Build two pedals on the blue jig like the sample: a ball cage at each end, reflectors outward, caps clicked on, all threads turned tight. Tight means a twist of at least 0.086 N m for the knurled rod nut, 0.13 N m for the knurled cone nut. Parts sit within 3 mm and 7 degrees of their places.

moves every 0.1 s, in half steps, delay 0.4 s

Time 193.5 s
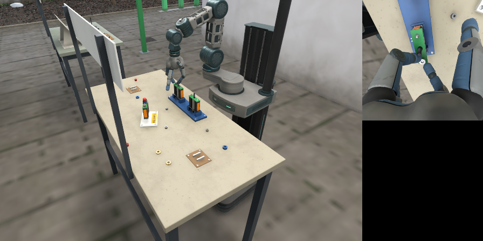C536 R485652562500600501409500541014t500483657i605500653m500516656r395500653e544559593

R500484500i512500490r489500492
R500468500i508500493r490500492
R501452499i505500496
R499446496
R493462484500494500500i502500498r498500498
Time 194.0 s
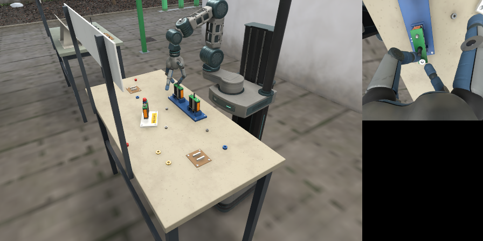C536 R485652562500600500409500541021t500480657i615500646m500520657r386500647e544559593

R485486470500486500500
R477514453500474500500r499500499
R471536439500462500500
R469552433500450500500
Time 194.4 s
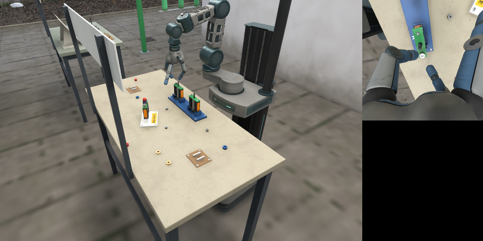C536 R485643562500600500409500541031t500475658i623500639m500525657r377500639e546559595

R470558434500444500500
R471562439500444500500
R473562443499450501500
R477558450499462501500
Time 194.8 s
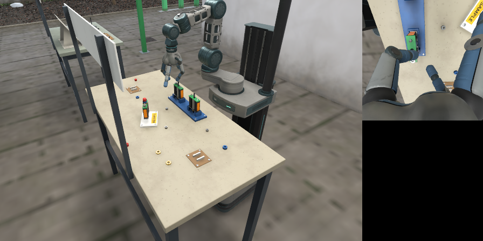C536 R481645553500600500403500523031t500475658i624500638m500525657r376500638e539559589

R482550462499474501500
R489538477499486501500
R495526486
R499514496
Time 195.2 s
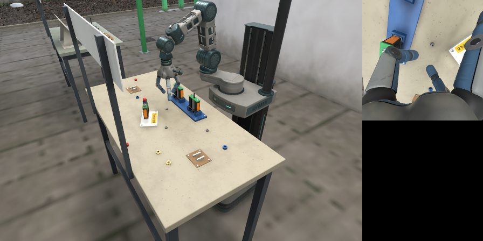C536 R474658539500600501401501483031t500475658i624500638m500525657r376500638e525560578

hold
R500500500
hold
hold
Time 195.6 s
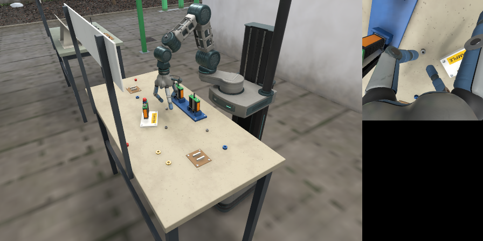C536 R471667533500600500404500471031t500475658i624500638m500525657r376500638e518562571

hold
R500514500
R500528500
R500544500
R500550500
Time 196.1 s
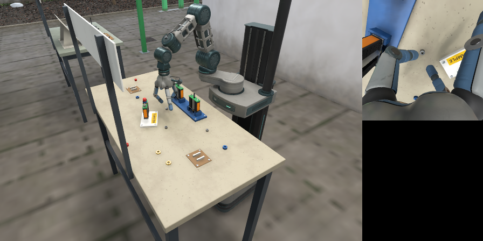C536 R471667533500600500404500471031t500475658i624500638m500525657r376500638e518562571

R501542501
R501528501
R500514500
hold
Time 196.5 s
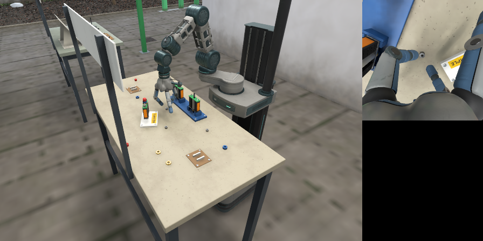C536 R471673533500600500404500471031t500475658i624500638m500525657r376500638e515563569

hold
Rt500505500m500495500
hold
Rt500506500
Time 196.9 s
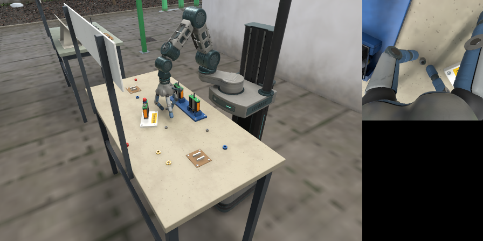C536 R471679533500600500404500471032t500474658i624500638m500525657r376500638e512565566

Rt500506500m500495500
Rt500505500m500495500
Rt500506500m500495500
Rt500506500m500495500
Rt500506500m500495500
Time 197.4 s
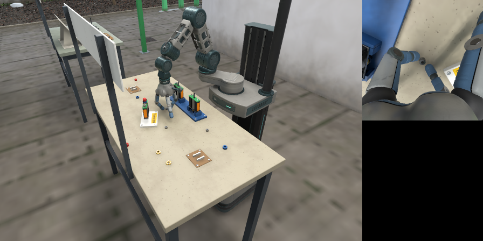C536 R471679533500600500404500471023t500479658i624500638m500521657r376500638e512565566

R500502500t500502499m500497499
Rt500503497i497500503m500493496r503500502
Ri495500505r505500505
Rt500506497i493500506m500491496r507500506
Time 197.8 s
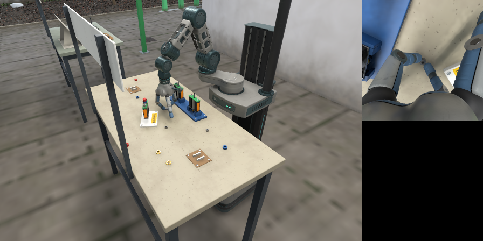C536 R471679533500600500404500471012t500485658i624500638m500516658r376500638e512565566

Rt500506498i494500505m500492497r507500505
Rr506500505
Ri495500504r506500504
R500498500r507500505
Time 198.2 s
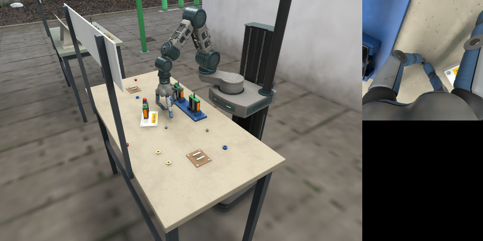C536 R471679533500600500404500471010t500486657i622500640m500515657r378500640e512565566

R500486500r504500502
R500468500i499500500r504500503
R500446500500496500500
R501430501500490500500r503500502
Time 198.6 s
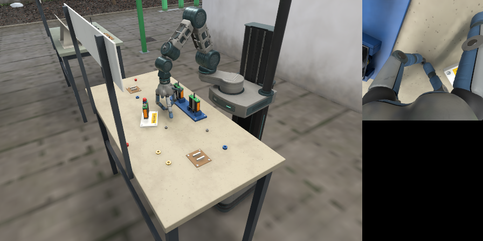C536 R471679533500600500404500471010t500486658i616500645m500515658r386500646e512565566

R508426506500470500500t500505498i496500503r501500500
R517430514501450499500i494500504m500491496r500500499
R525436520501434499500r501500500
R531440526500424500500
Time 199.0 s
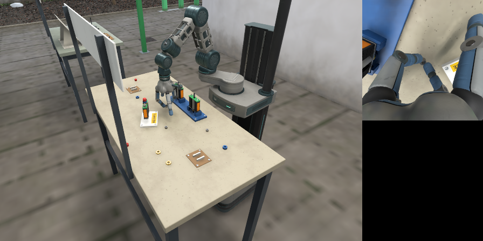C536 R471673533500600500404500470010t500487658i613500647m500516658r391500650e516563569

R536446532500420500500
R540452533501420499500
R543460533501426499500
R545464535501432499500
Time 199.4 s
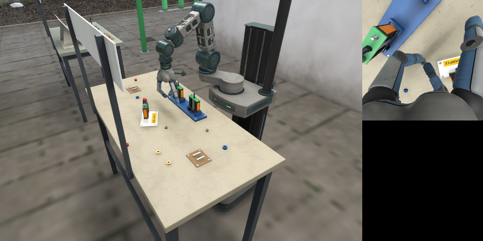C536 R476656536500600500424500435010t500486658i608500650m500515658r392500650e528559579

R543472536501446499500
R538482533501462499500
R528496523501480499500
R520504514
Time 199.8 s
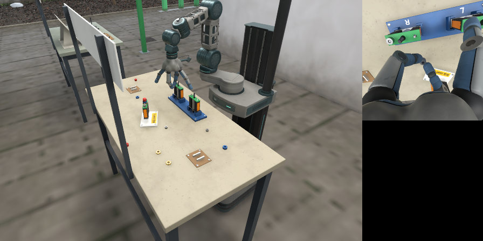C536 R483647542499600500466499406010t500486658i607500651m500515658r393500651e536559587

R510506507
R503502503
hold
hold
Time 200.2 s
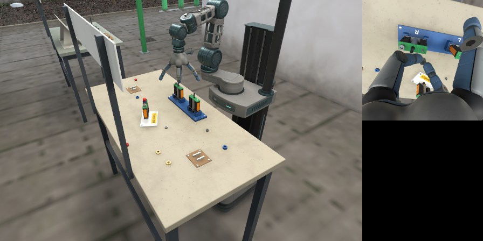C536 R491643549499600500496500400010t500486658i607500651m500515658r393500651e545560595

R500516500
R499532501
R499534501
R500528500
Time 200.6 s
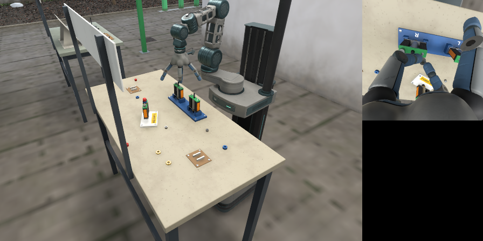C536 R493643550500600500496500400010t500486658i607500651m500515658r393500651e546560596

R500522500
R500518500
R500510500
hold
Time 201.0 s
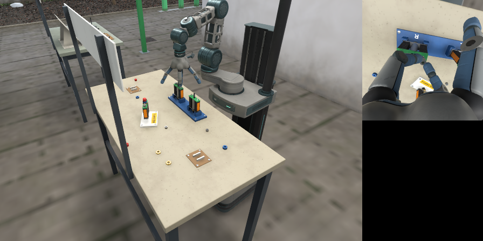C536 R493649551500600500496500400010t500486658i607500651m500515658r393500651e544560594

hold
R499502501500542500500t500506497i498500501m500488494r502500501
R500502500500586500500t500507497i495500503r505500503
R500502500500604500500i494500503e496496501
R500502500500606500500i494500503r505500503
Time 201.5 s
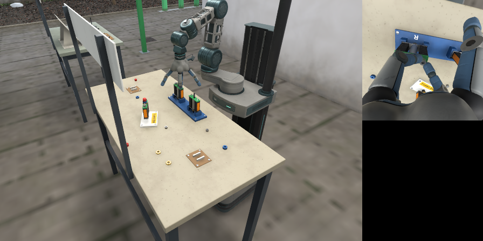C536 R493652550500600500496500400010t500486658i607500651m500515658r393500651e543559594

R500500503500606500500i495500503r505500503
R499502499500606500500
R500502500500606500500
R500502503500606500500
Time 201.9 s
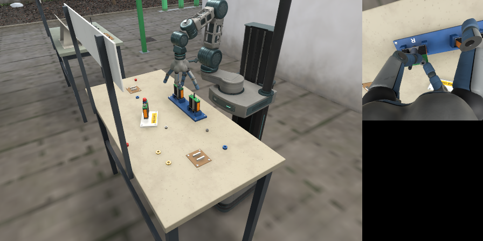C536 R493652550500600500449500414009t500486658i604500653m500515658r397500653e543559594

R499502501500606500500
R500500500500598500500
R500502500500560500500
R499502501500522500500
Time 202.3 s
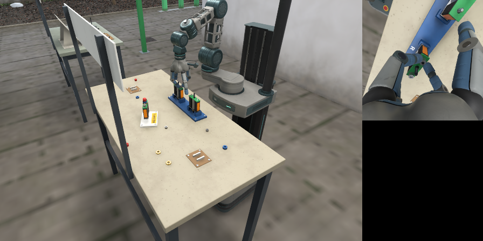C536 R493652550500600500403500476009t500486658i599500655m500515658r401500655e543559594

hold
Rr501500500
Rt500505498m500491496
Rt500502499m500497499
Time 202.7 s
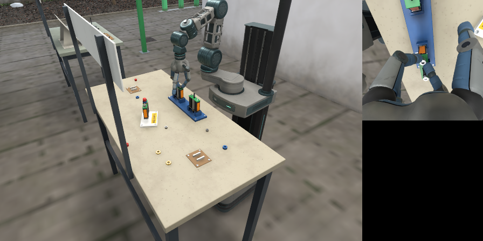C536 R493652550500600500408500540009t500486658i599500656m500515658r401500655e543559593

R501502501500490500500t500499500m500501500r499500500
R501502501500454500500t500497500m500503500
R500502500500416500500t500495500m500505500
R500500500500398500500t500494499i512500493m500506499r488500493
R500498500500396500500t500496499i518500488m500503499r482500489
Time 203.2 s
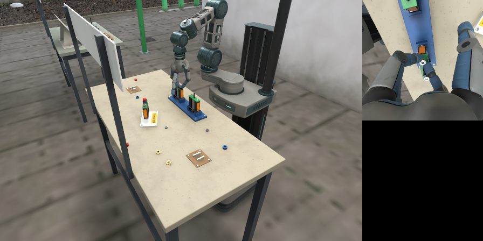C536 R493652550500600500408500540011t500485658i599500656m500515658r402500656e543559593

R500498500500396500500i518500488m500501500r481500487
R499500499500396500500i514500490r486500490
R499500499500396500500t500501500i509500493r490500492
R500500500500396500500i507500494
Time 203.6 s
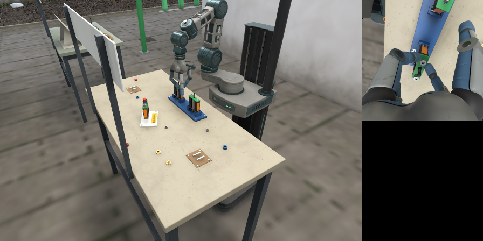C536 R493653551500600500402500481021t500480658i603500653m500520658r397500653e543559593

R500500500500396500500
R500500500500404500500r498500498
R500500500500440500500
R500500500500478500500
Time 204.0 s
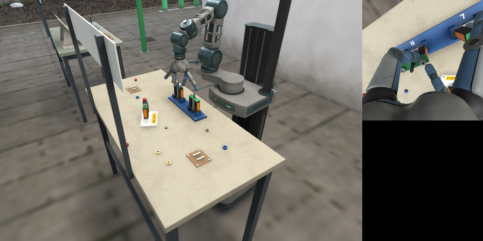C536 R493653551500600500451500413021t500480657i621500640m500521658r378500640e543559594

hold
hold
R499500499t500505500m500494500
hold
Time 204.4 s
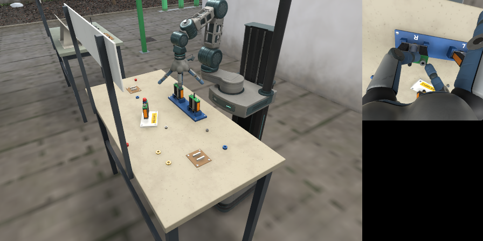C536 R493653551500600500496500400021t500480657i624500638m500520658r376500639e543559594

R499500499500502500500t500505500m500494500
R501500499500510500500t500505500m500494500
R501500499500544500500t500501499m500497498
R500500500500582500500t500504497i498500502m500492495r501500501
R500500500500600500500t500507496i493500506m500488493r505500504
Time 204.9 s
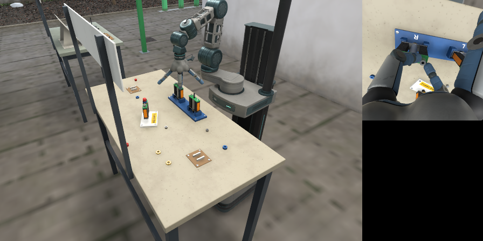C536 R492653550500600500496500400013t500484657i624500638m500516658r376500638e543559593

R500500500500604500500t500508496m500488493r507500506e497498503
R500500500500604500500i493500505r507500506
R500498500500604500500i493500505r507500505
R499498499500604500500i493500505r507500505
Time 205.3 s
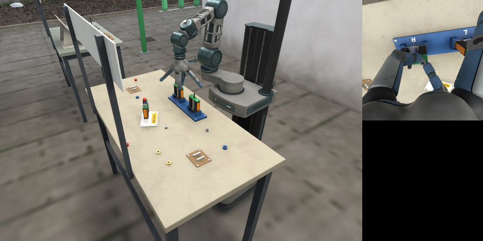C536 R492653550500600500456500410010t500485657i623500639m500514657r376500639e543559593

R500500500500604500500i493500505r507500505
R501498501500604500500i493500505r507500505
R500498500500596500500i493500504r507500505
R499500499500560500500i493500504r507500504
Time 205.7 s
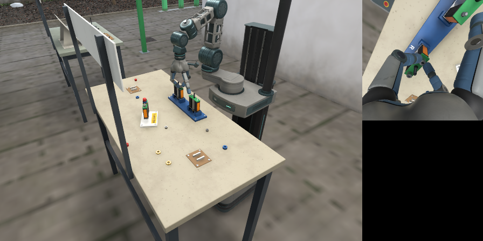C536 R492653550500600500405500468009t500486657i614500646m500514657r385500646e543559593

R500500500499522501500i492500504
Ri493500504
Ri494500503r504500502
Rt500506497i497500502m500491496
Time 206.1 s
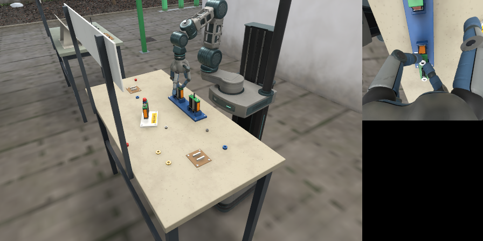C536 R492653550500600500407500537009t500486657i606500651m500514657r393500651e543559593

Rt500502499i501500499m500497499r501500500
R500498500500494500500t500499500i503500498m500501500r498500499
R500498500500460500500t500497500m500503500
R500500500500420500500t500496500m500504499
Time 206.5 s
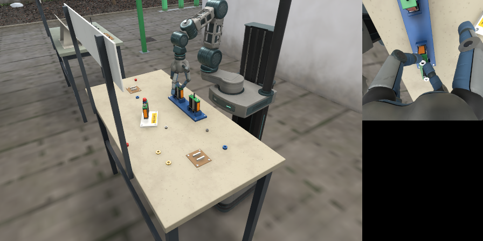C536 R492653550500600500409500541009t500486657i599500655m500514657r398500654e543559593

R500500500501400499500
R500500500501396499500m500502500
R500500500500396500500i509500495r491500494
R500500500500396500500t500499500i516500491m500501500r486500491
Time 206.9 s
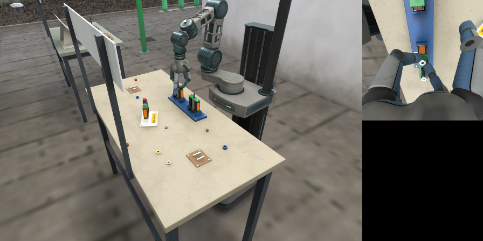C536 R492653550500600500402500522014t500483657i601500654m500516657r397500653e543559593

R500500500500396500500m500501500r486500490
R499500499500396500500i512500491r488500490
R500500500500396500500i509500492r492500493
R501500499500400500500
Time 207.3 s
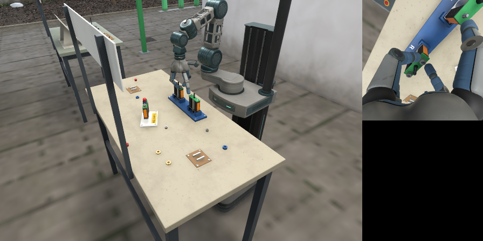C536 R492653550500600500415500447019t500481657i605500652m500519657r393500651e543559593

R501500499500434500500r497500497
Ri502500498
hold
Ri501500499
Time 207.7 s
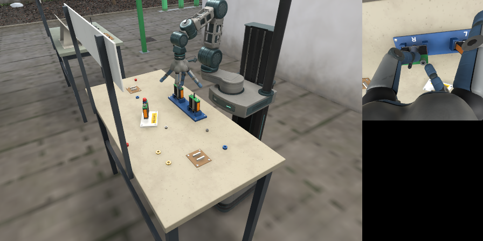C536 R492653550500600500485500401021t500480657i622500640m500520657r378500640e543559593

Rt500504500m500496500
hold
Rt500504500m500496500
Rt500504500m500496500
R500500500500506500500t500504500m500496500
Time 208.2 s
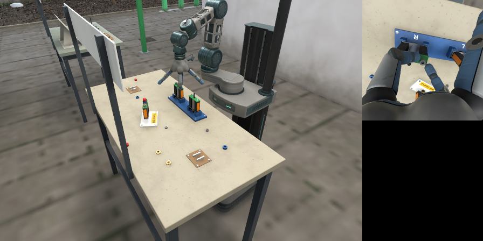C536 R493653550500600500496500400020t500480657i624500638m500520657r377500639e543559593

R500500500500540500500t500501500m500499500
R500500500500580500500t500502498i498500501m500495497
R500500500500600500500t500505496i494500505m500490494r504500503
R500500500500604500500t500507495i493500506m500488493r507500506e497496503
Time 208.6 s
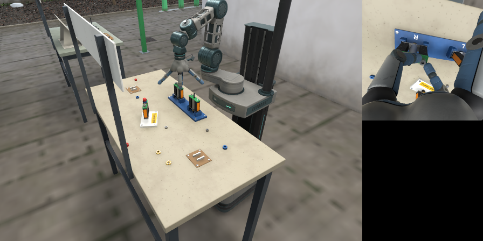C536 R493653550500600500495500400012t500485657i624500638m500516658r376500639e543559593

R500500500500604500500t500507496i493500505m500489494
R500498500500604500500t500507497i493500505m500490495r507500505
R499498499500604500500i493500505r507500505
R500498500500604500500i493500505r507500505
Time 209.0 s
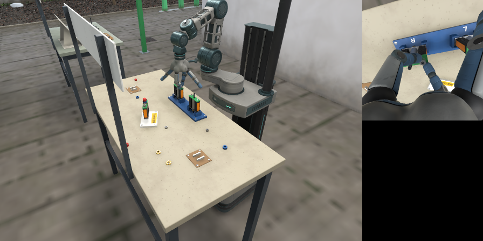C536 R493653550500600500449500414011t500485657i622500640m500515657r377500639e543559593

R501498501499604501500i493500505r507500505
R500500500500598500500i493500504r507500505
R499500499500564500500i493500504r507500504
R500498500500526500500i492500504r507500504
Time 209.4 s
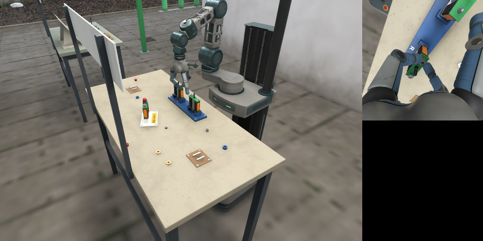C536 R492653550500600500403500475010t500485657i614500646m500514657r386500646e542559593

R500498500
Ri495500503r505500503
hold
Ri497500502m500489494
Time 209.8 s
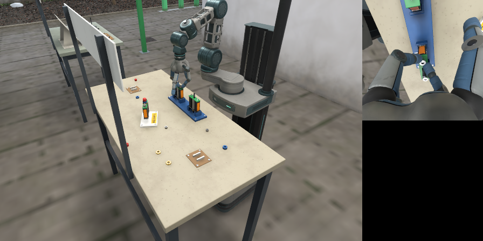C536 R492653550500600500409500541010t500486657i605500652m500514657r395500652e543559593

Rt500504498i499500500m500494497r501500500
R500500500500498500500t500501500i501500499m500499500r498500499
R500500500500478500500t500498500m500502500
R500498500500438500500t500496500m500503500
